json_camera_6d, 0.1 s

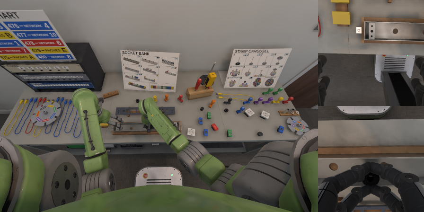R -55 127 871, 0 49 87, -100 2 -1, 0, tips 19 -4 145, 18 3 145, -18 3 145, -18 -3 146. L -279 100 719, 0 49 87, 100 -2 1, 126, tips 18 74 147, 18 -74 147, -18 -74 147, -18 74 147. Base. Camera 892, 0 -49 -87
{"right": {"position": [-0.055, 0.127, 0.871], "rotation": [0.029, 0.871, -0.491, -1.000, 0.025, -0.015], "gripper": 0.000, "thumb": [0.019, -0.004, 0.145], "index": [0.018, 0.003, 0.145], "middle": [-0.018, 0.003, 0.145], "ring": [-0.018, -0.003, 0.146]}, "left": {"position": [-0.279, 0.100, 0.719], "rotation": [-0.018, -0.870, 0.492, 1.000, -0.016, 0.010], "gripper": 0.126, "thumb": [0.018, 0.074, 0.147], "index": [0.018, -0.074, 0.147], "middle": [-0.018, -0.074, 0.147], "ring": [-0.018, 0.074, 0.147]}, "base": [0.000, 0.000, 0.000]}

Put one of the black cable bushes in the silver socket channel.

{"right": {"position": [-0.068, 0.131, 0.882], "rotation": [0.029, 0.871, -0.491, -1.000, 0.025, -0.015], "gripper": 0.000, "thumb": [0.018, 0.000, 0.143], "index": [0.018, -0.005, 0.142], "middle": [-0.018, -0.004, 0.142], "ring": [-0.018, 0.005, 0.142]}, "left": {"position": [-0.279, 0.100, 0.719], "rotation": [-0.018, -0.870, 0.492, 1.000, -0.016, 0.010], "gripper": 0.126, "thumb": [0.018, 0.074, 0.147], "index": [0.018, -0.074, 0.147], "middle": [-0.018, -0.074, 0.147], "ring": [-0.018, 0.074, 0.147]}, "base": [0.000, 0.000, 0.000]}
